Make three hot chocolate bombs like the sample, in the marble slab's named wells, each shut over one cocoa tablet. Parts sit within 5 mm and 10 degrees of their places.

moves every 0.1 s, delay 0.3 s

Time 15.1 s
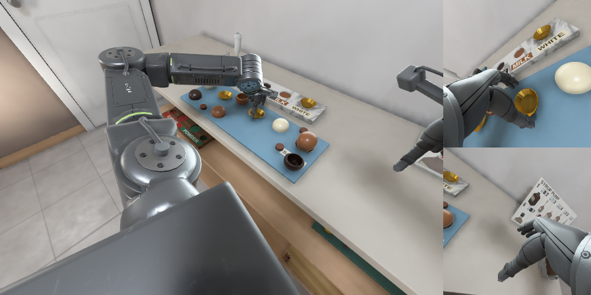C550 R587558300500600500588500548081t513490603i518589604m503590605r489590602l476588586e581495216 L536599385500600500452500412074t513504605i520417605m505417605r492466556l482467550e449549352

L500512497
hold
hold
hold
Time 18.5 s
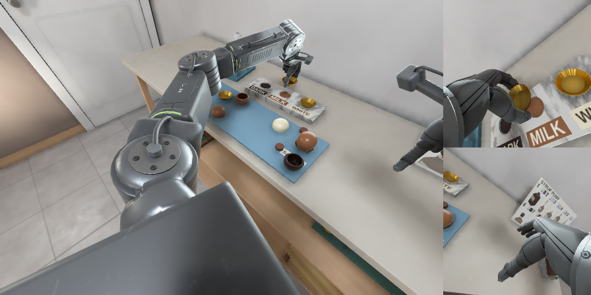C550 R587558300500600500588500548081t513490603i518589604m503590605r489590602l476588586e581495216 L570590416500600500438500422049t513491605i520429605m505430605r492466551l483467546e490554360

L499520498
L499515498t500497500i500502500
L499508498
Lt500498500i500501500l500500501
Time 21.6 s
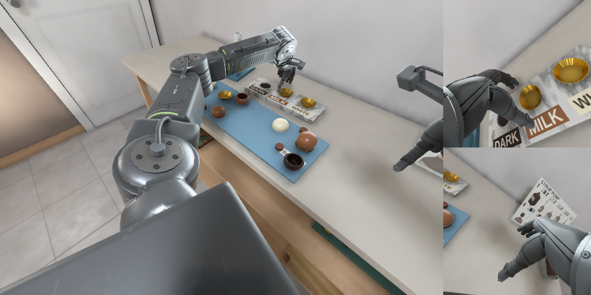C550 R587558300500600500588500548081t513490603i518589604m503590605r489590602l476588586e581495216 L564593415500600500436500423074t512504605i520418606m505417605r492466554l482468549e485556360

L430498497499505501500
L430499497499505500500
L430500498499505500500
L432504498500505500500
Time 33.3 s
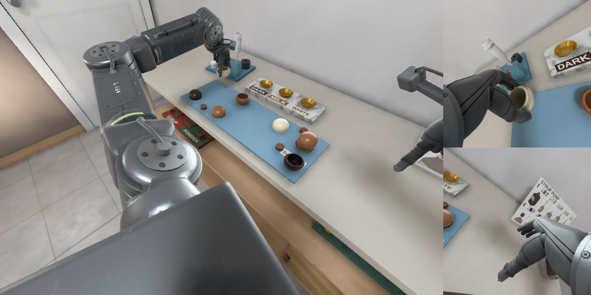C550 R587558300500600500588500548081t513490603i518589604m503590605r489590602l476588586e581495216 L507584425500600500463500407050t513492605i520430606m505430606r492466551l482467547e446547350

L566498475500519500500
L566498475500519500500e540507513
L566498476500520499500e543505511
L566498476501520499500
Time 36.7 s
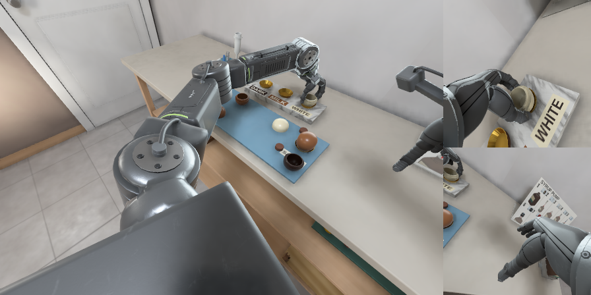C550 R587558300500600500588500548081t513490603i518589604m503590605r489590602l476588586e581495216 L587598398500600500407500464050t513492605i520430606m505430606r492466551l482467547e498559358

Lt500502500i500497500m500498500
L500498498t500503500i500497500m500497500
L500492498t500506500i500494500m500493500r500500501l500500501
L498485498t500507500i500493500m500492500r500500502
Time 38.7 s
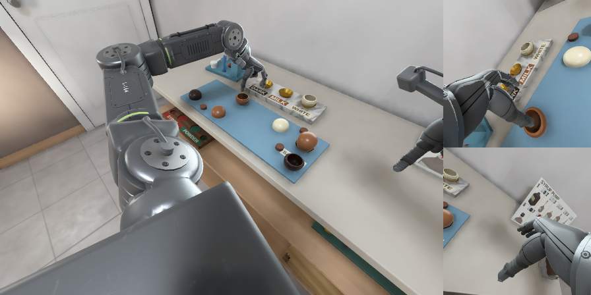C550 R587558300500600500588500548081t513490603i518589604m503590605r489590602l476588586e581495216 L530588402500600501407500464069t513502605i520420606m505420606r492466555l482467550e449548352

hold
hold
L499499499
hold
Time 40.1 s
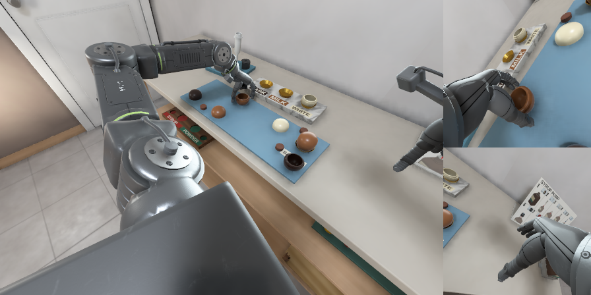C550 R587558300500600500588500548081t513490603i518589604m503590605r489590602l476588586e581495216 L524600403500600500407500464069t513502605i520420606m505420606r492466555l482467550e445546349

Lt500491500i500510500m500510500
Lt500490500i500510500m500510500
Lt500499500i500499500m500500499
Lt500497500i500500499m500501499r500500498l501500499
Lt500497500i500501500m500502500l501500498
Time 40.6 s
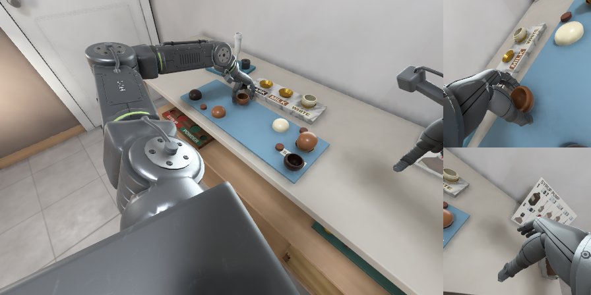C550 R587558300500600500588500548081t513490603i518589604m503590605r489590602l476588586e581495216 L524601403500600500407500464057t513496605i520427606m505426606r492466555l482467550e445546350

L500495499m500503500r500500497
L500488499t500501499i500502500r500500501l500500501
L502477500t500499500
L506466500t500497500m500502500r500500501l500500501
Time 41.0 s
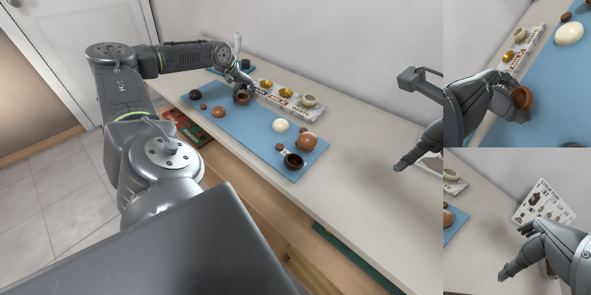C550 R587558300500600500588500548081t513490603i518589604m503590605r489590602l476588586e581495216 L524601403500600500407500464051t513492605i520428605m505429605r492466554l482467548e445546350

L517461503t500495500i500502500m500503500r500500498l500500498
L532463507
L547472511r500500498
L556482513i500502500r500499498l500499499
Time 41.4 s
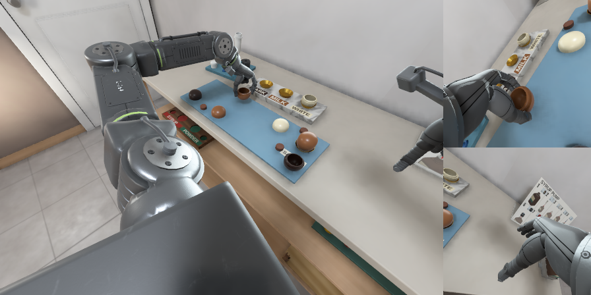C550 R587558300500600500588500548081t513490603i518589604m503590605r489590602l476588586e581495216 L525593404500600500407500464051t513493605i520429605m505429605r492466555l482467549e445546350

L560491514e560514519
L561496514e564509515
L560498514
L558500513
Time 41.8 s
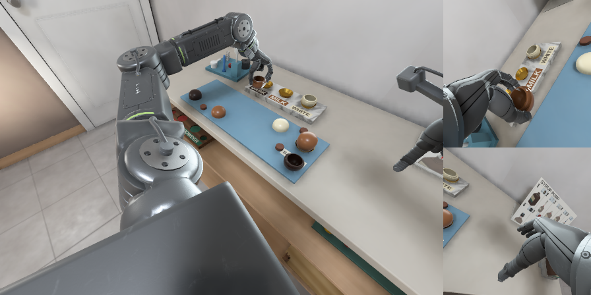C550 R587558300500600500588500548081t513490603i518589604m503590605r489590602l476588586e581495216 L540584408500600500407499464050t513492605i520429605m505430605r492466552l482466547e458551356

L551503511
L541507509
L527508505
L514505502
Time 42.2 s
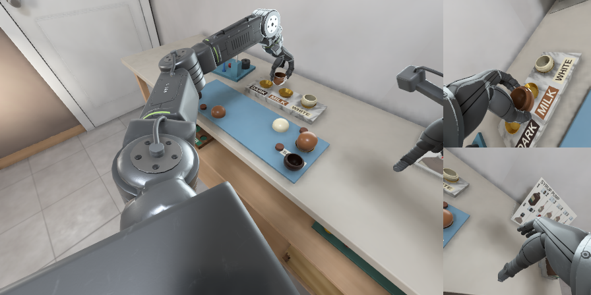C550 R587558300500600500588500548081t513490603i518589604m503590605r489590602l476588586e581495216 L560584413499600499407499464050t513492605i520430605m505430605r492465551l482466547e479553360

hold
hold
hold
hold
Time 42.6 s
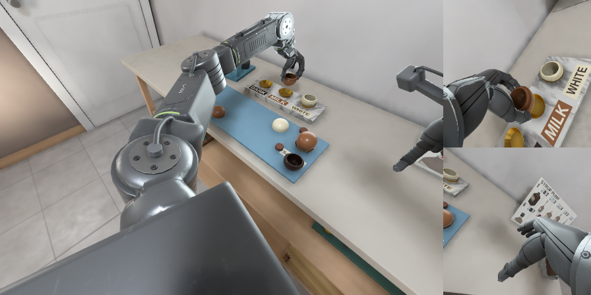C550 R587558300500600500588500548081t513490603i518589604m503590605r489590602l476588586e581495216 L569586415500600500407499464050t513492605i520430605m505430605r492465551l482466547e492554359

L500510499
L500520498500500499500
L500526498
L500525498
L500520498
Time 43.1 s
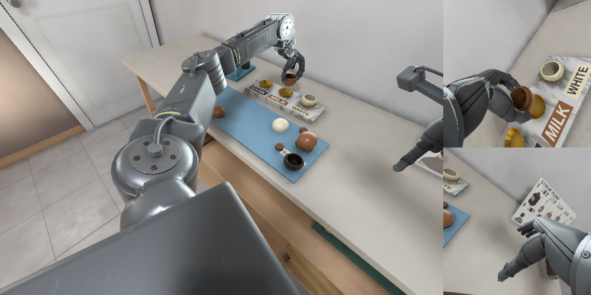C550 R587558300500600500588500548081t513490603i518589604m503590605r489590602l476588586e581495216 L569587415500600500407500464050t513492605i520430605m505430605r492465551l482466547e493554359

L500514498
L499508498
L499503499
hold
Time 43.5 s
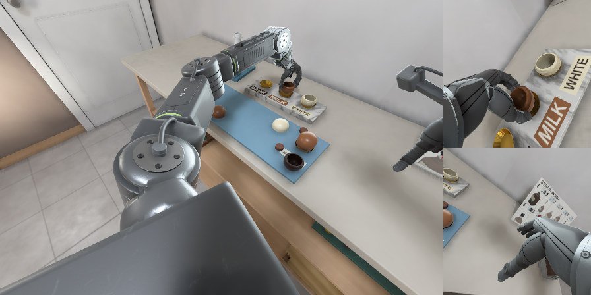C550 R587558300500600500588500548081t513490603i518589604m503590605r489590602l476588586e581495216 L570596415501600500407500464050t513492605i520430605m505430605r492465551l482466547e492558359

hold
hold
L500499498t500498500i500501500m500502500
L500500498t499500500i500501500m500501500
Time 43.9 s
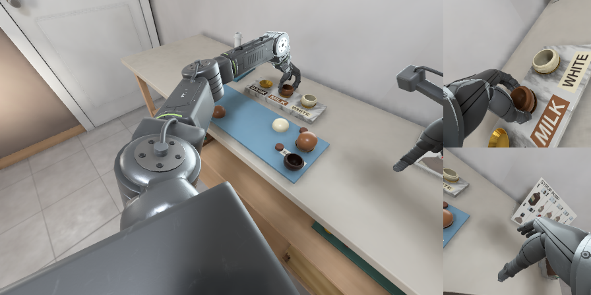C550 R587558300500600500588500548081t513490603i518589604m503590605r489590602l476588586e581495216 L570598415501600500407500464050t513492605i520430605m505430605r492465551l482466547e492559359

Lt500501500i500499500m500499500
Lt500502500i500498500m500498500
Lt500502500i500497500m500497500
L499498499t500503500i500496500m500496500
L499492499t500508500i500492500m500491500r500500501l500500501
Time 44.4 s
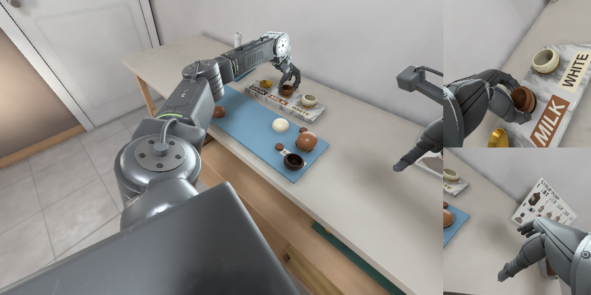C550 R587558300500600500588500548081t513490603i518589604m503590605r489590602l476588586e581495216 L570599415501600500407500464051t513493605i520429605m505430606r492465551l482466547e492559359

L499484497t500507500r500500502
L498474488500502500500l500500501
L496467477500505500500r500500502l500500501
L493470460501509500500l500500501e472490503
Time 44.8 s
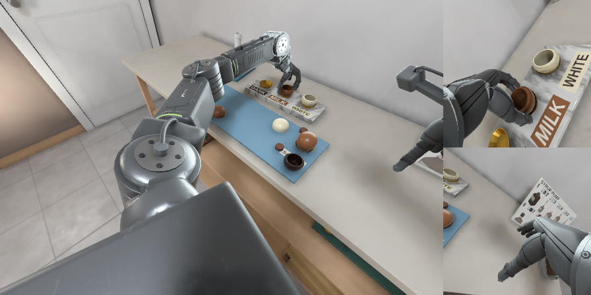C550 R587558300500600500588500548081t513490603i518589604m503590605r489590602l476588586e581495216 L570598415501600500407500464064t513499605i520422606m505422606r492465552l482466547e492559359

L490478445500512500500e464492502
L488488434500515500500r500501501e460494500
L487494430499516500500l500500501
L487498429499516500500r500501501l501501502
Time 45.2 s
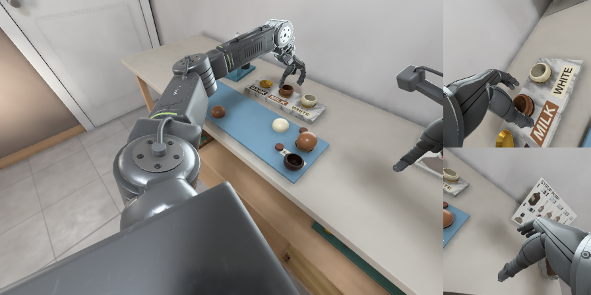C550 R587558300500600500588500548081t513490603i518589604m503590605r489590602l476588586e581495216 L568588407501600501405501470070t513502605i520420605m505419606r492465554l481466548e487556360

L488499428499515500500
L488500428499515501500
L488500428499516501500
L488500428499516501500
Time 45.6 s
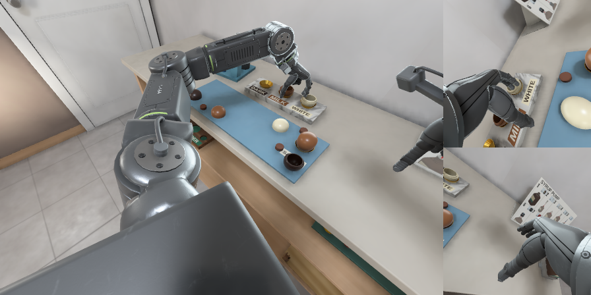C550 R587558300500600500588500548081t513490603i518589604m503590605r489590602l476588586e581495216 L565586385501600501401501487070t513502605i520420605m505419606r492466555l482467550e473554359

L487500428499516500500
L487500429499516500500
L488501429499516500500
L488506431499515501500
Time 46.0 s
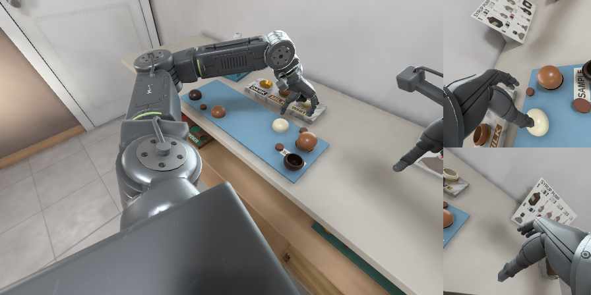C550 R587558300500600500588500548081t513490603i518589604m503590605r489590602l476588586e581495216 L561586361500600501400500504070t513502605i520420605m505419606r492466555l482467550e465553358

L489511436499514501500
L491518450499512500500
L494522467499509500500
L497518482
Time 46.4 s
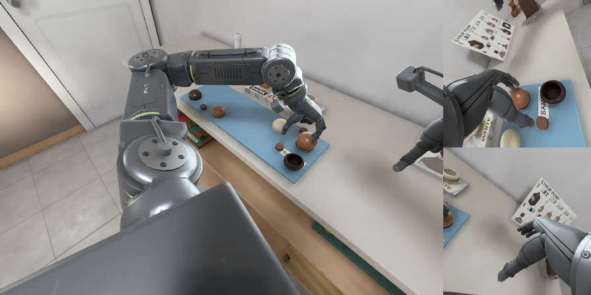C550 R587558300500600500588500548081t513490603i518589604m503590605r489590602l476588586e581495216 L557588338501600501402500522070t513502605i520420605m505419606r492466555l482467550e462553357

L499510491499503500500
hold
hold
hold
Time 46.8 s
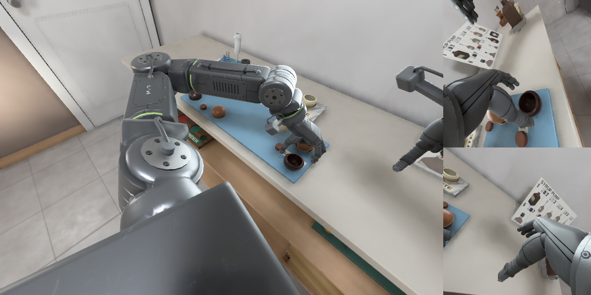C550 R587558301500600500588500548081t513490603i518589604m503590605r489590602l476588586e581495216 L556594327501600501405500531070t513502605i520420605m505419606r492466555l482467550e463554357

L498507500
L497514500
L497517500500500501500
L498515499
hold
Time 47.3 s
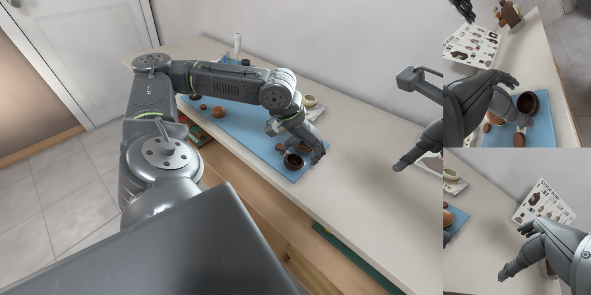C550 R587558300500600500588500548081t513490603i518589604m503590605r489590602l476588586e581495216 L556595327501600500405501532070t513502605i520420605m505419606r492466555l482467550e463555357

hold
hold
hold
Lt500498500i500502500m500502500
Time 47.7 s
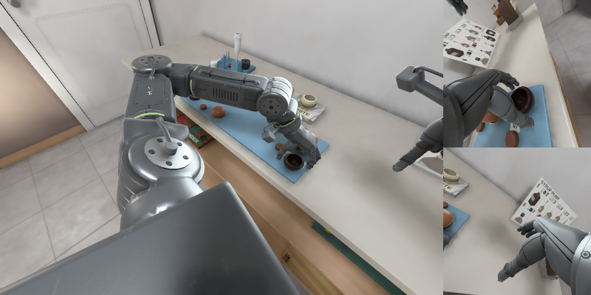C550 R587558300500600500588500548081t513490603i518589604m503590605r489590602l476588586e581495216 L555600327500600500405500532070t513502605i520420605m505419606r492466555l482467550e462555357

Lt500492500i500508500m500508500
Lt500489500i500511500m500511500
Lt500497500i500501500m500501500l500500499
Lt500496500i499501500m500502500r500499498l500500498
Li500503500m500503500r500500501l500501500
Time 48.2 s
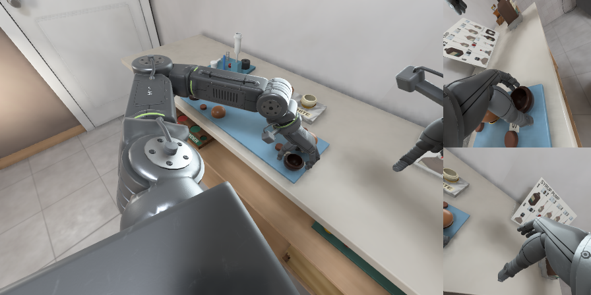C550 R587558300500600500588500548081t513490603i518589604m503590605r489590602l476588586e581495216 L555600327500600500405500532060t513498605i520425605m505424606r492466555l482467550e462555357

Li500504500r500500501l500500501
Lt500499500i500500499m500501500l500500501
L500498499t500496500i499500500m500501500r500500499l500499499
L500492499r500500497l500500498
L499482500500499500500i500502500m500502499
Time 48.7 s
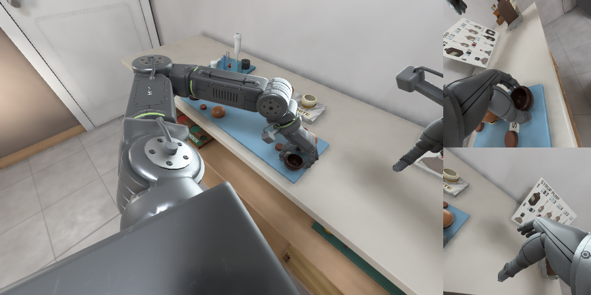C550 R587558300500600500588500548081t513490603i518589604m503590605r489590602l476588586e581495216 L555600327500600500405500532051t513493605i520429606m505429606r492466555l482468550e462555357

L499470504500496500500t500496500i500503500m500503499r500500498l500500498
L499461512500493499500r500499498
L499462527500488500500l500499498
L499468543500485500500
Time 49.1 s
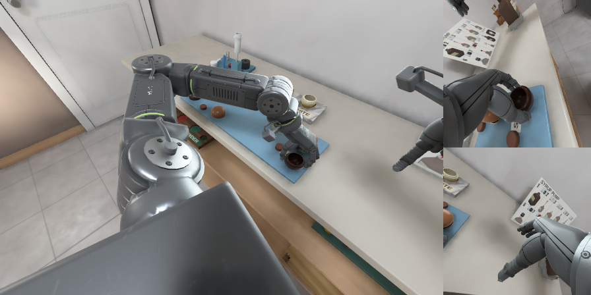C550 R587558300500600500588500548081t513490603i518589604m503590605r489590602l476588586e581495216 L555598327500600500405500532051t513492605i519428605m505429606r492466553l482467548e462555357

L498479555500483500500
L498488561500482500500
L498495563501482500500
L498498564501482500500
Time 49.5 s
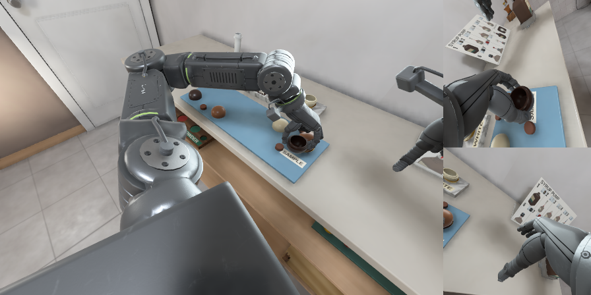C550 R587558300500600500588500548081t513490603i518589604m503590605r489590602l476588586e581495216 L555586335500600500402500520050t513492605i520429605m505429605r492465551l482466546e460552357

L498499565501482500500
L498499565501482500500
L498500565501482500500
L497500565501482500500
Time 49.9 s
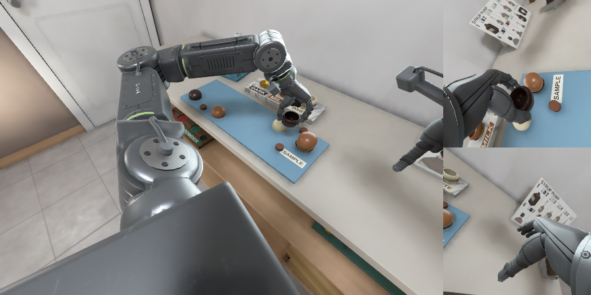C550 R587558300500600500588500548081t513490603i518589604m503590605r489590602l476588586e581495216 L554584357500600499400500500050t513492605i520429605m505429605r492465551l482466546e458551356

L497500565501482500500e514502505
L498500565501482500500e518503506
L498500565502482500500e524502507
L498500564502482500500
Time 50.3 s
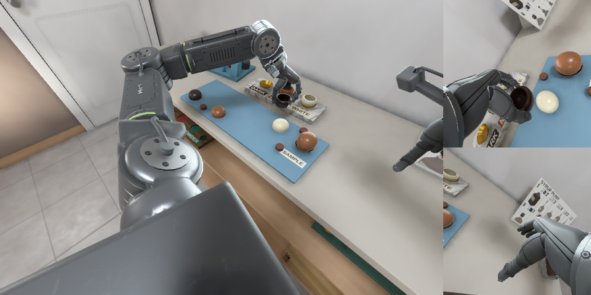C550 R587558300500600500588500548081t513490603i518589604m503590605r489590602l476588586e581495216 L553583379500600499402500479050t513492605i520429605m505429605r492465551l482466546e460552356

L498499564502482500500
L498500564501482500500
L499501562501482500500
L499503558501483501500
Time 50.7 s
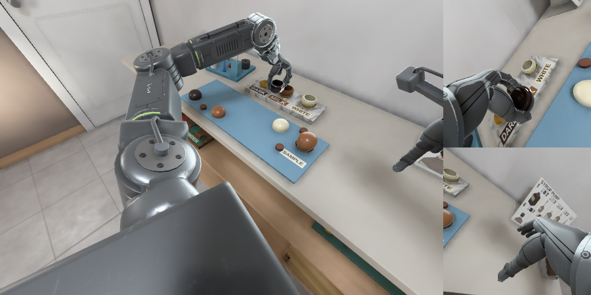C550 R587558300500600500588500548081t513490603i518589604m503590605r489590602l476588586e581495216 L553584401500600499409500459050t513492605i520429605m505429605r492465551l482466546e467553358

L499506548502486501500
L499509535502490501500
L499507520502494500500
L500504509
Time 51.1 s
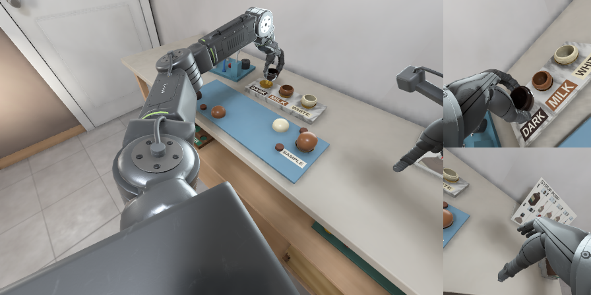C550 R587558300500600500588500548081t513490603i518589604m503590605r489590602l476588586e581495216 L552584423501600498419500441050t513492605i520429605m505429605r492465551l482466546e480554360

hold
hold
hold
L500509498501500501500
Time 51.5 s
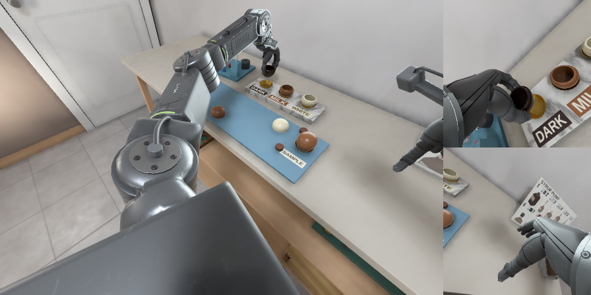C550 R587558300500600500588500548081t513490603i518589604m503590605r489590602l476588586e581495216 L551587432501600499425500434050t513492605i520429605m505429605r492465551l482466546e488554360

L500520498
L499526498
L499525498
L499520498
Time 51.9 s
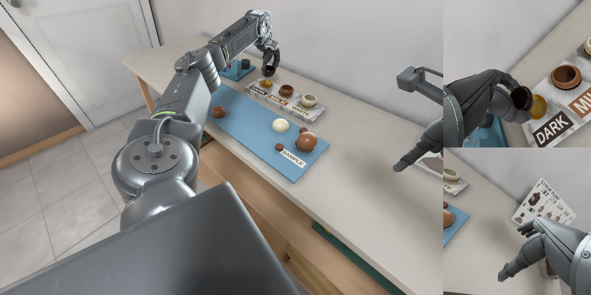C550 R587558300500600500588500548081t513490603i518589604m503590605r489590602l476588586e581495216 L552587433500600500425500434050t513492605i520429605m505429605r492465551l482466546e489554360

L500514498
L500508499
hold
hold
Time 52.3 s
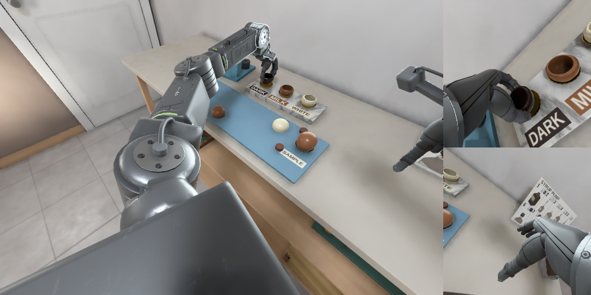C550 R587558300500600500588500548081t513490603i518589604m503590605r489590602l476588586e581495216 L552596433500600500425500434050t513492605i520429605m505429605r492465551l482466546e488557360

hold
hold
hold
L499498497
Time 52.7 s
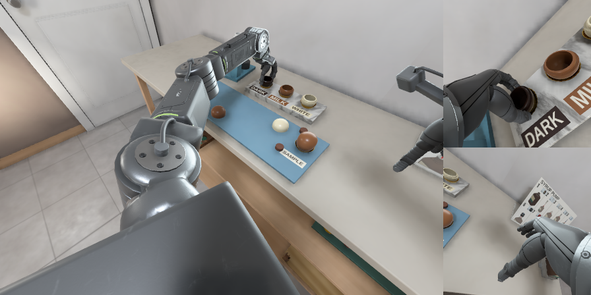C550 R587558300500600500588500548081t513490603i518589604m503590605r489590602l476588586e581495216 L552599433500600500425500434050t513492605i520429605m505429605r492465551l482466546e488558359

hold
hold
hold
hold
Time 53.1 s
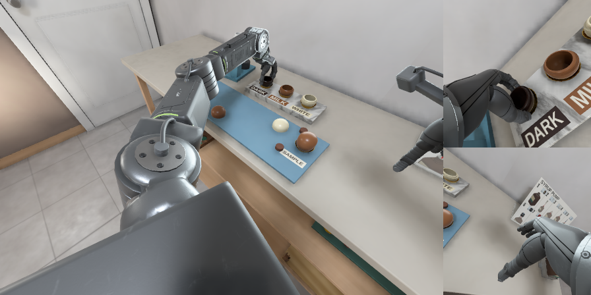C550 R587558300500600500588500548081t513490603i518589604m503590605r489590602l476588586e581495216 L552598433500600500425500434050t513492605i520429605m505429605r492465551l482466546e488558359

Lt500498500i500501500m500501500
L500500498t501500500i500501500m500501500
Lt500501500i500499500m500499500
Lt500502500i500498500m500498500
Lt500502500i500497500m500497500
L499497499t500503500i500496500m500497500
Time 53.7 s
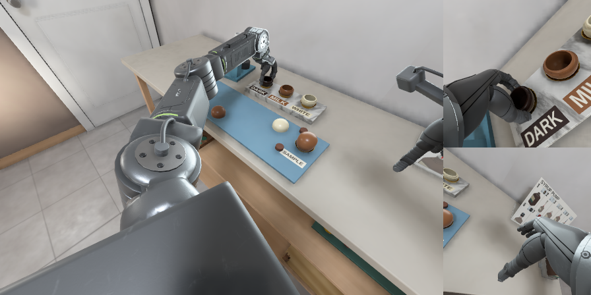C550 R587558300500600500588500548081t513490603i518589604m503590605r489590602l476588586e581495216 L552599432500600500425500434051t513493605i520429605m505429605r492465551l482466546e487558359

L499491499t500507500i500492500m500492500r500500502l500500501
L499484497l500501502
L499474488501504501500t500505500l501501502
L499468477501509501500r500500502l501501502e482488502
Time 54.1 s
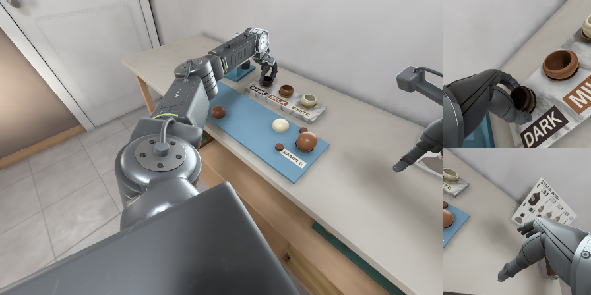C550 R587558300500600500588500548081t513490603i518589604m503590605r489590602l476588586e581495216 L552599432500600500425500434056t513495605i520426605m505427605r492465551l482466546e487558359

L499470462502515501500
L498479449502519502500l500500502
L497488439503522502500r500501501
L497494435502523502500
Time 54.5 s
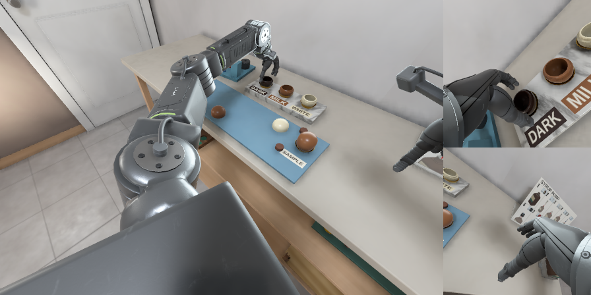C550 R587558300500600500588500548081t513490603i518589604m503590605r489590602l476588586e581495216 L552592430499600501422500437069t513502605i520420605m505420605r492465554l482467548e484556360

L497498434502524502500
L498499434502524502500
L498500434502524501500
L497500434503523501500
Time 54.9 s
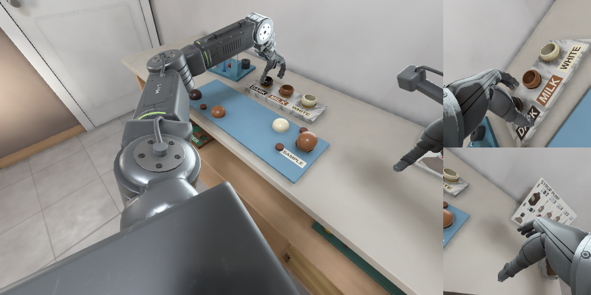C550 R587558300500600500588500548081t513490603i518589604m503590605r489590602l476588586e581495216 L551586412498600506410500457070t513502605i520420605m505420605r492466555l482467550e470554359

L497500434503523500500
L497500434503523501500
L497500434502524500500
L497500434502524500500
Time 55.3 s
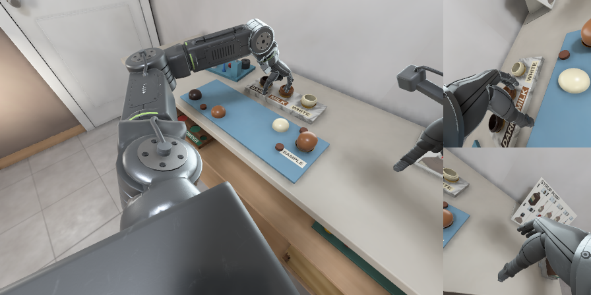C550 R587558300500600500588500548081t513490603i518589604m503590605r489590602l476588586e581495216 L551586391498599510402500482070t513502605i520420605m505420605r492466555l482467550e460552357

L497502434502524500500
L497506436503523500500
L497516440503523499500
L497525447502522499500
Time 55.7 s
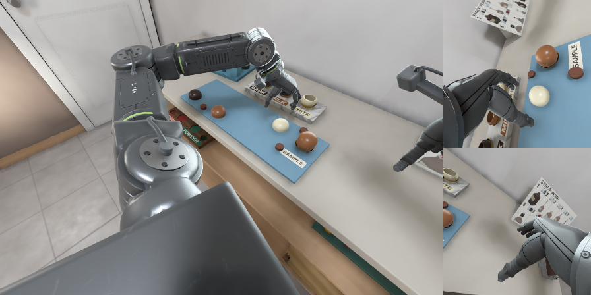C550 R587558300500600500588500548081t513490603i518589604m503590605r489590602l476588586e581495216 L550586369501599515400500509070t513502605i520420605m505420605r492466555l482467550e454550354

L498532462502519499500
L499532477501515499500
L499523489
L499512495500505500500
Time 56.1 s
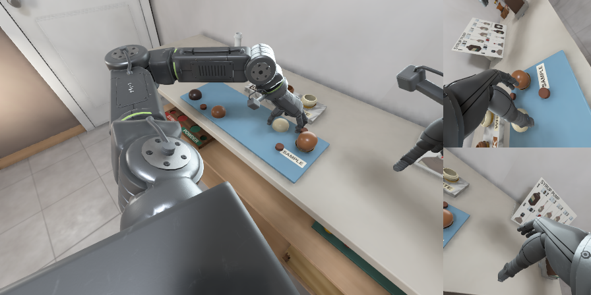C550 R587558300500600500588500548081t513490603i518589604m503590605r489590602l476588586e581495216 L550591350506598518406499535070t513502605i520420605m505420605r492466555l482467550e452549354

hold
hold
hold
hold
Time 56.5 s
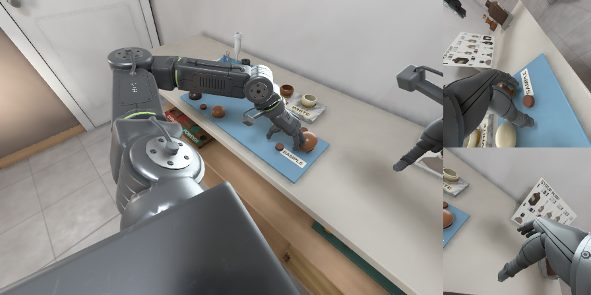C550 R587558300500600500588500548081t513490603i518589604m503590605r489590602l476588586e581495216 L550599344509598518412499547070t513502605i520420605m505420605r492466555l482467550e453550354

hold
L500499499
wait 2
L500505500t500496500i500505500m500506500
L500510500500500499500t500490500i500511500m500511500
L500511500t500490500i500512500m500512500
L500509499t500491500i500506500m500505500
